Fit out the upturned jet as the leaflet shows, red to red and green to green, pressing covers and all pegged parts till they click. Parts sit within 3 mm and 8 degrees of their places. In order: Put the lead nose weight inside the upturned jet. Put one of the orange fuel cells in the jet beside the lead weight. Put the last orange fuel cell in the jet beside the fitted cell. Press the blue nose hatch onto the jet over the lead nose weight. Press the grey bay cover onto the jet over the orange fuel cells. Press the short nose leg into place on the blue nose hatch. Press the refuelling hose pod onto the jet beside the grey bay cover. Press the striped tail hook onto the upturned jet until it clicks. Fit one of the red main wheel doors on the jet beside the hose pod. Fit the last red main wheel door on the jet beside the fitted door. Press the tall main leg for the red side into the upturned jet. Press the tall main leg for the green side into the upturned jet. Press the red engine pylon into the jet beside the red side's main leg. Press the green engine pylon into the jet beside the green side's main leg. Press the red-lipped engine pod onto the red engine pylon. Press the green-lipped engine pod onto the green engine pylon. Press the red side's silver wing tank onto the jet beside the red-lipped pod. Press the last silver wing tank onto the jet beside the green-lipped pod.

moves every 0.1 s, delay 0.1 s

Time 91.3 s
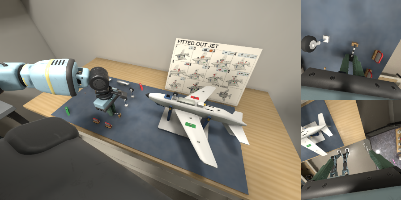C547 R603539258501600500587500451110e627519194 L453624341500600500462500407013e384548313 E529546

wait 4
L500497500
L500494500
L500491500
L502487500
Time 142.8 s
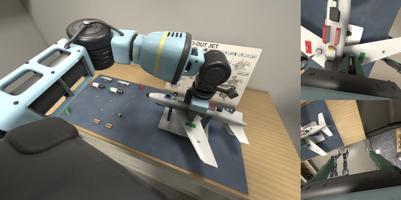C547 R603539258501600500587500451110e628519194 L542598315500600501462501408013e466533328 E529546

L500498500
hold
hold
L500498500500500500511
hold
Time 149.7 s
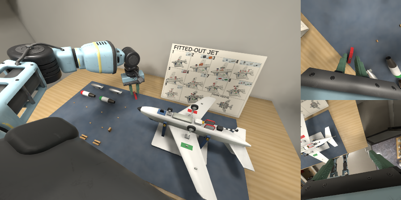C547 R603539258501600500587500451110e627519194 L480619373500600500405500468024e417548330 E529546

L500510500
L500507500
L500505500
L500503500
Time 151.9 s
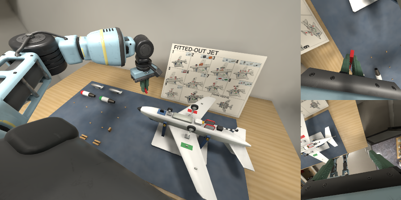C547 R603539258501600500587500451110e627519194 L497601360499600500416500445010e424541331 E529546

L546479466499479499500e535484502
L547482465499479500500
L548484465500479500500
L547487466500479500500
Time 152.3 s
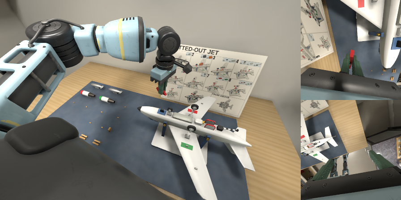C547 R603538258501600500587500451110e627519194 L518591344500600500438500422009e439534332 E529546

L545490467500480500500e542492494
L541494470500485500500e539492491
L536498474500491499500e534497492
L529501479500496499500e527501493
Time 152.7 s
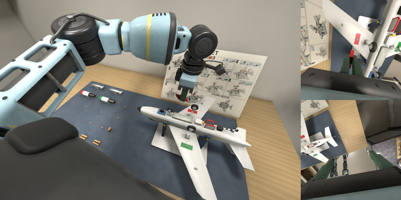C547 R603539258501600500587500451110e627519194 L537588330499600500460500408009e458531329 E529546

L522502484e521501494
L513509491e513502497
L505515496500500500500
L501515499
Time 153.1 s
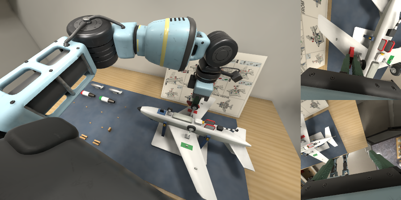C547 R603539258501600500587500451110e627519194 L545591324500600500462500407009e467531327 E529546

L500511500
L500506500
hold
hold
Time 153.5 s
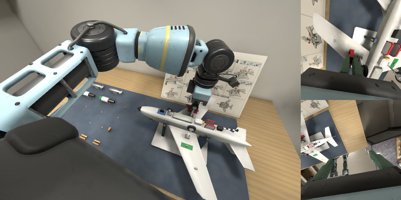C547 R603539258501600500587500451110e627519194 L545595323500600500462500407009e468534327 E529546

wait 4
L499502501
L499504501
L499504501
L500504500
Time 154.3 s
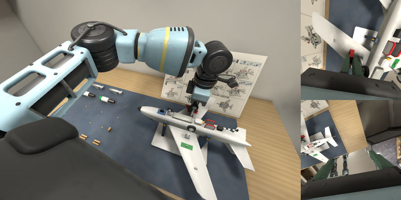C547 R603539258501600500587500451110e627519194 L545596324500600500462500407009e468534327 E529546

L500504500
L500504500
L500503500
L500503500
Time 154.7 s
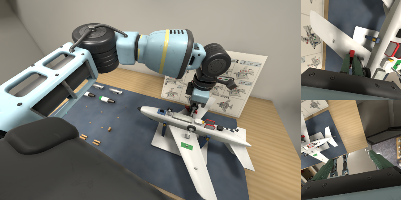C547 R603539258501600500587500451110e627519194 L545597324500600500462500407009e468535327 E529546

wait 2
L500505500
L500507500
L500509500
L500511500
hold
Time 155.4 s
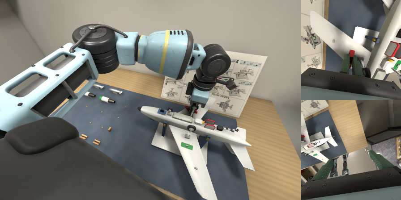C547 R603539258501600500587500451110e628519194 L545598324500600501462501407009e468536327 E529546

hold
L500506501
L500502501
L500499500
L500497500
hold
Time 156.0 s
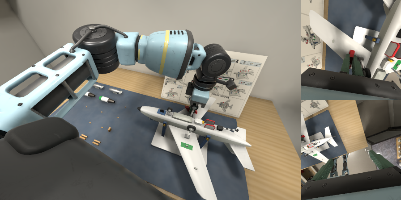C547 R603539258501600500587500451110e627519194 L545598324500600500462500407009e468536327 E529546

hold
L500497501500500500510
L500497501500500500507
hold
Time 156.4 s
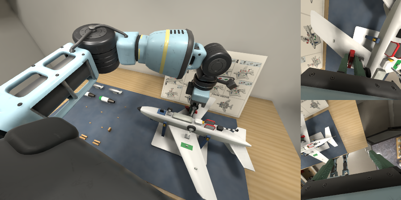C547 R603538258501600500587500451110e627519194 L545597324500600500462500407020e468536327 E529546

hold
hold
hold
L500493499
L500483499
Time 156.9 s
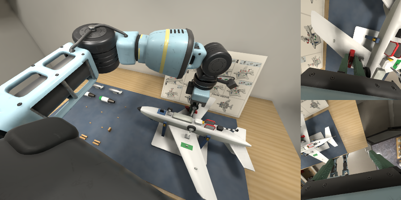C547 R603539258501600500587500451110e627519194 L545597324499600500462500407016e468535327 E529546

L500471500e499483498
L500463500e498480496
L500463500e500480495
L500470500
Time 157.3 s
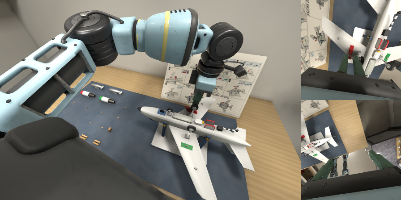C547 R603539258501600500587500451110e627519194 L545583324500600500462500407016e468529326 E529546

L500478500
L500486500
L500494500
hold
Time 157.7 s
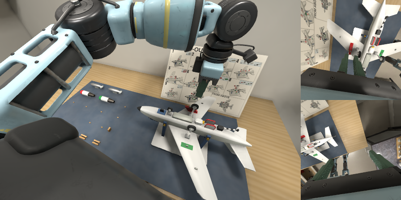C547 R603538258501600500587500451110e627519194 L545574324500600500463500407016e468524324 E529546

hold
R500499500 L500500499
R500494499e500496500 L500494499e501513504
R499484499501500500500e499488500 L500484500501501499500e504522505
R499477500e498482500 L500477501e506519501
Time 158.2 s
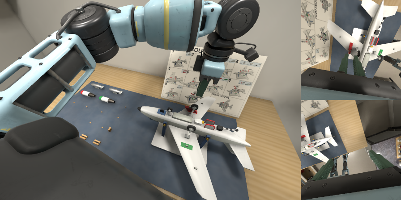C547 R603537258501600501587500451110e627520195 L545573324500600501462501407016e468528325 E529546

R499476500e497479500 L499476500e509513497
R500480500e498481500 L500481500e509508494
R501488500e499483498 L500489500500500501500e508507492
R501497502499500500500e499489498 L500498500499500501500e508512492
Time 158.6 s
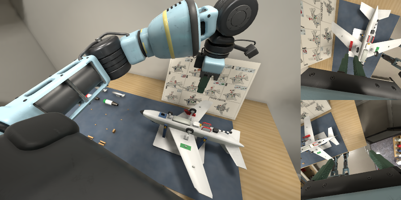C547 R605538262501600501587500451110e629521198 L547573328501600501462501408016e473544328 E529546

R501502501 L500504500e505512496
Le503506499
R500499500
hold
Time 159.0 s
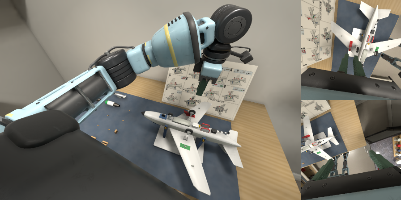C547 R606541264500600500587500451110e629522199 L548577329500600500462500407016e476551327 E529546

L500499500500500500506
L495497501e495495503
L488494500e486489507
L474493500e472485511
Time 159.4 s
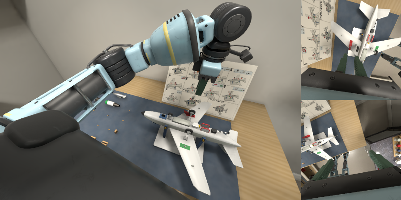C547 R606541264500600500587500451110e629522199 L546576329500600500462500407022e475550328 E529546

L460495500e455482514
L447500500500502500500e441478514
L439505500500504500500e432475510
L436506499499506500500e430481504
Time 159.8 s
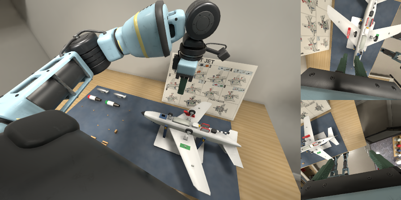C547 R606541264500600500587500451110e629522199 L527575329500600501460501408022e457542334 E529546

L435507498499508500500e433494498
L436509499499508501500
L437510500499508501500
L436513499499509501500
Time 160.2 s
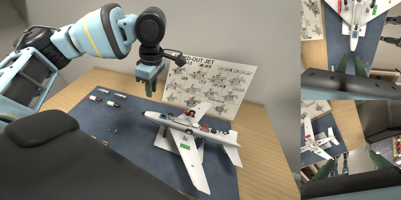C547 R606541264500600501587500451110e629522199 L499579330500600501450501413022e427539334 E529546

L437512499500509500500
L437513500500508500500
L437515500500508500500
L438516499500509500500
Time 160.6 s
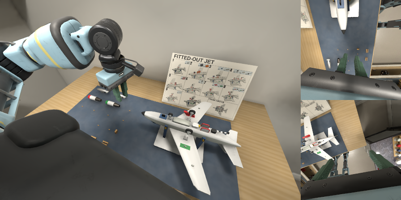C547 R606541264500600501587500451110e629522199 L471585330500600501439501421022e399545324 E529546

L439516499500508501500
L439517500500508501500
L439519500500508500500
L440521499500508500500e465500444
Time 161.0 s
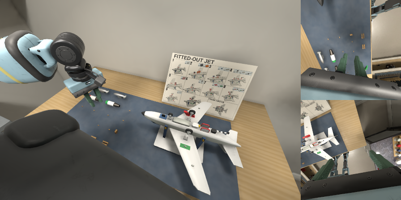C547 R606541264500600501587500451110e629522199 L444593330500600501429500429022e375547304 E529546

L440522499500508500500e472502445
L441523500501508500500e479499447
L442526500501508500500e484496451
L444530499500508501500e489496459
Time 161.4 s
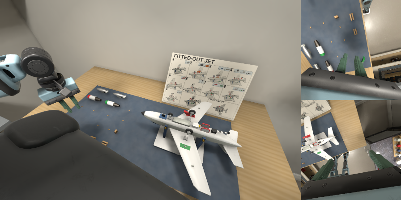C547 R606541263500600500587500451110e629521199 L417602329500600501421501438022e361546278 E529546

L448531500501507501500e494496469
L455534500e496497477
L463534500500502500500e498499487
L474532500
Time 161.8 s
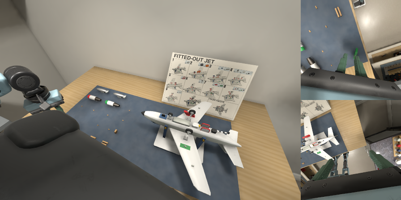C547 R606541263501600501587500451110e629522199 L395617330500600501417500445022e358545264 E529546

L484528500
L492522500
L497514500
L500507500
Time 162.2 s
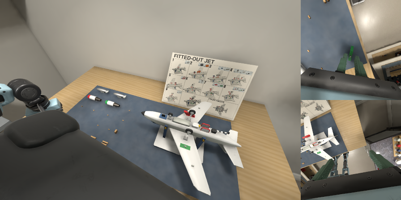C547 R606541264501600500587500451110e629522199 L389628330500600500416500446022e358545264 E529546

L500502500
hold
hold
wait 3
L500504500
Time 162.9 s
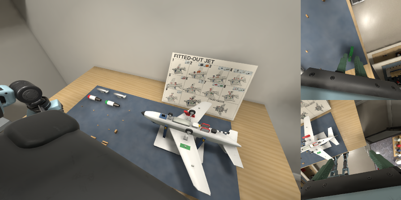C547 R606541264501600500587500451110e629522199 L389629330500600501416500446022e358545265 E529546

L500509499
L500513500
L500515500
L500513500e501505505
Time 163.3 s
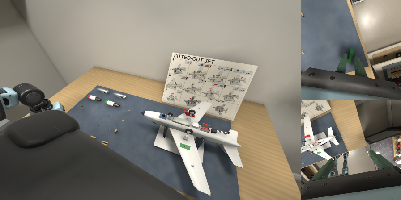C547 R606541264501600501587500451110e629522199 L389634330500600500416500446022e358545266 E529546

L500510500
L500507500
L500505500
hold
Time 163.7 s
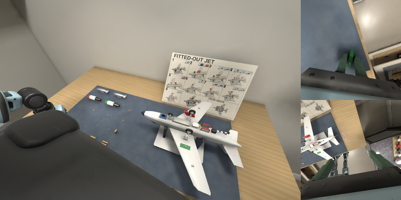C547 R606541263501600501587500451110e629522199 L389638329500600500416500446022e359546268 E529546

L500501500
hold
hold
L500500500500500501478
hold
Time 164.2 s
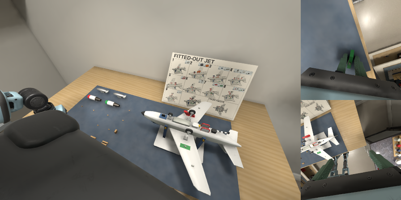C547 R606541263501600501587500451110e629522199 L389638330500600501416500446022e359546268 E529546

hold
hold
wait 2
L500493500
L502486500
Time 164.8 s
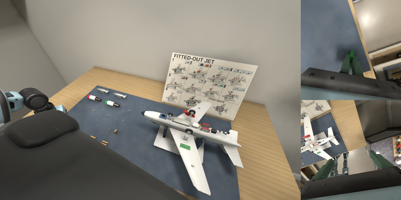C547 R606541263501600500587500451110e629522199 L389638330499600501416500446009e359546269 E529546

L510481499
L520478500
L534476501500498500500e501503507
L547476500500497499500e503505515
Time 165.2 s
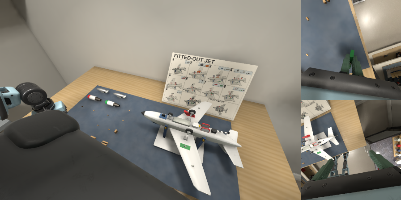C547 R606541263501600500587500451110e629522199 L393630329499600501416500446009e358545267 E529546

L554478499499495500500e505505525
L557480497499493500500e509506533
L559482496500492500500
L559484494500491500500
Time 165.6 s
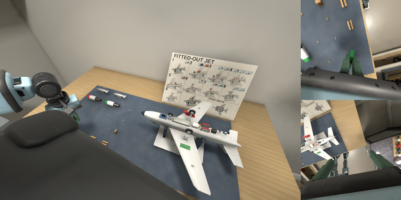C547 R606541263501600500587500451110e629522199 L416620329499600501421500439009e361547277 E529546

L560484493499491499500
L560486492499491499500
L559487491500491500500
L559487489500491500500e540501551
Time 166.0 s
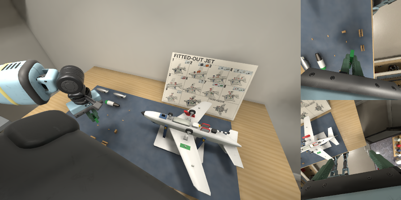C547 R606540263501600500587500451110e629522199 L443613325500600501430500429009e371549298 E529546

L559487488500491500500e548498550
L559488486500491500500e552497546
L559490484499491500500e558498542
L558490483500491500500e561497536
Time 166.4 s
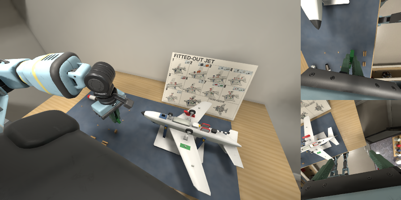C547 R606541264501600500587500451110e629522199 L469608319499600501440500420009e392549320 E529546

L557490482500491500500e564497529
L558490481500490499500e567496522
L557493479500491499500e566497516
L557493477500492499500e567496510
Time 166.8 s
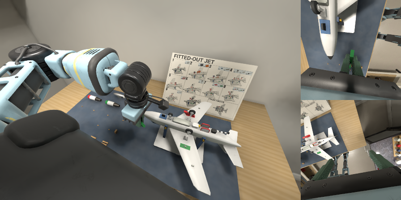C547 R606541264501600500587500451110e629522199 L494604311499600501452500412009e421548333 E529546

L555494477500493499500e564496504
L552496477500495500500e560497499
L545497479500497500500
L538500481
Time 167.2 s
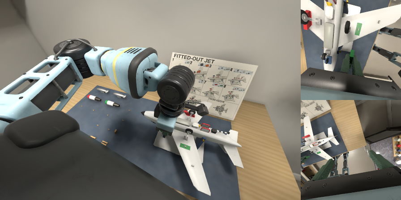C547 R606540263501600500587500451110e629522199 L519601300499600501462500408009e450546335 E529546

L529503485
L521506489500500499500
L512512494
R500500500 L504517498
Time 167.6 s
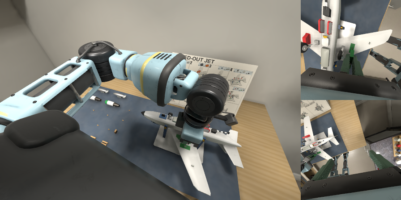C547 R606540263501600500587500451110e629522199 L532602293499600501463500407009e465547332 E529546

L500516500
L500511500
L500506500
hold
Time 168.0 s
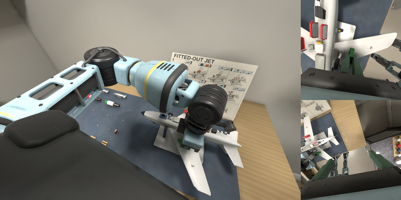C547 R606540263501600500587500451110e629522199 L533608293500600500463500407009e467551331 E529546

hold
hold
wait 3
L500502500
L500504500
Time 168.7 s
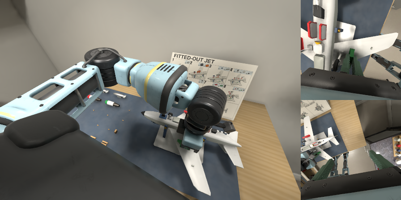C547 R606540263501600500587500451110e629522199 L533609293500600500463500407009e466551331 E529546

L500505500
L500504500
L500503500
L500503500
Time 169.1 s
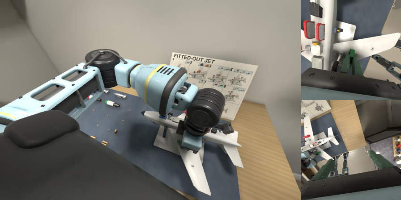C547 R606540263501600500587500451110e629522199 L533611293500600501463500407009e466552331 E529546

L500504500
L500504500
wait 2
L500505500
L500507500
L500510500e500502500
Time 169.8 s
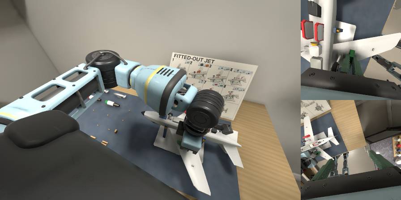C547 R606540263501600501587500451110e629522199 L533611293500600501463500407009e467553331 E529546

L500512500
hold
L500510500
L500506500
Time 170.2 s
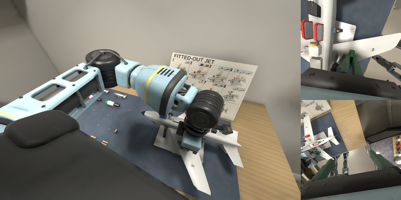C547 R606541264501600501587500451110e629522200 L534612293500600501463501407009e467552331 E529546

L500502500
L500499500
L500498500
L500497500
hold
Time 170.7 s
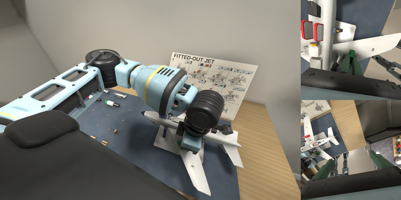C547 R606540263501600500587500451110e629522199 L533612293500600500463500407009e467552331 E529546

hold
L500497500500500500510
L500497500500500500507
hold
hold
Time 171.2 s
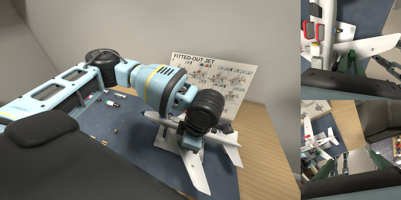C547 R606540263501600501587500451110e629522199 L533611293500600501463500407017e467552331 E529546

hold
hold
L500493500
L500483500
L499470500
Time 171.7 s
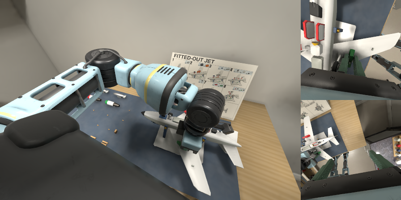C547 R606540263501600500587500451110e629522199 L533610293500600500463500407016e467551331 E529546

L496460502
L489456508e486474503
L479459514e475476505
L467466523e460483507
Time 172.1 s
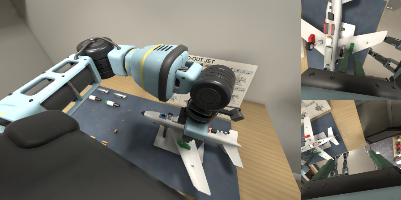C547 R606541263500600501587500451110e629522199 L531594294500600501463501407016e463542332 E529546

L457473530e448490507
L451481534e442495504
L448489536500500500500e437501500
L448495537e438504495
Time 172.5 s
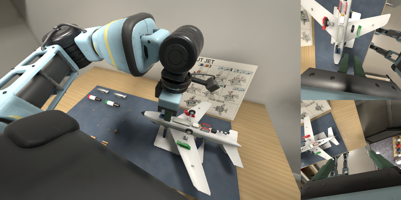C547 R606541264500600501587500451110e629522199 L513581307500600501463501407016e442537335 E529546

L447500537
L447504537
L447506537
L447508537
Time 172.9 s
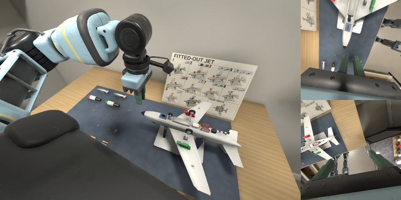C547 R606541264500600501587500451110e629522199 L490581324500600501463501407016e415541331 E529546

L448511537
L449513537500500500500e458505475
L449515536
L449517536
